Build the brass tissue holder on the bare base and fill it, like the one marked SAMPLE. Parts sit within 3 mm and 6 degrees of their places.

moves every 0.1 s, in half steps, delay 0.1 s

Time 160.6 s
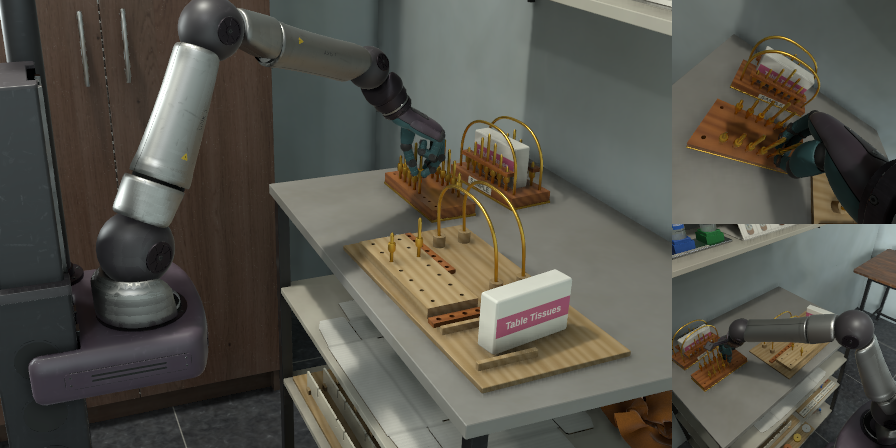C524 R541648648498600502599502516004t515537625i523558625m506554625r490543556l478541551e453567582

hold
R500506497t500508497m500497499
R500512497
R500520497
R498522499t500506498i499496498m500498499
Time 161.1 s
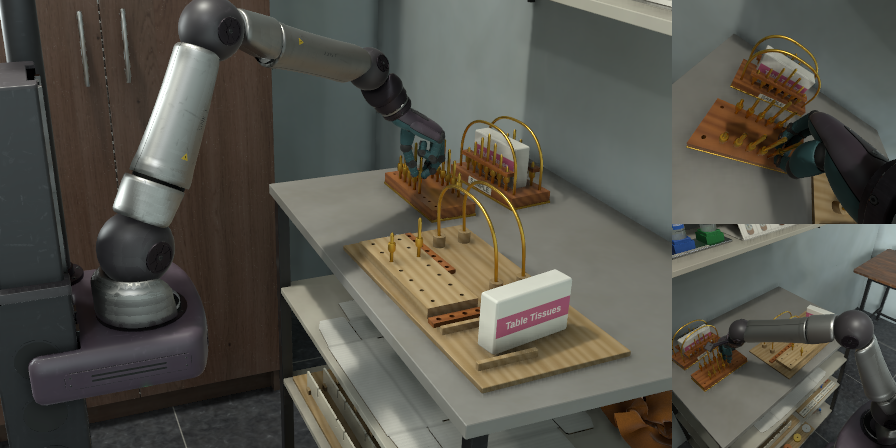C524 R541649648498600502599502516004t515537624i523558625m506554626r490543556l478541551e453568583

R497518498t500502500i500499500m500499500
Rt500499500i500501500m500501500
Rt500497500i500503500m500503500
R500500497t500495500i500505500m500505500
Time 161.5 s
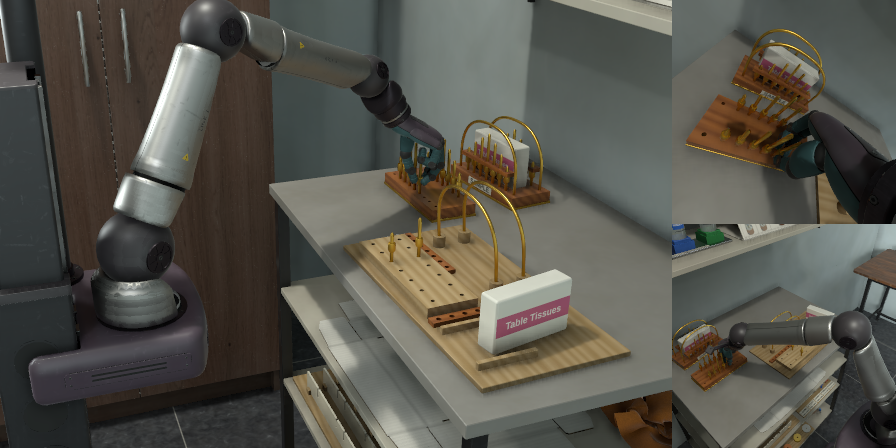C524 R541652648498600502599502516006t515536625i524559626m506555626r490543556l478541551e453568584

Rt500493500i500508500m500511500r500499502l500499501
Rt500495500i500504500m500508500r500498506l501498505
Ri500501500r500499504l500499504
Rr500499503l501499503
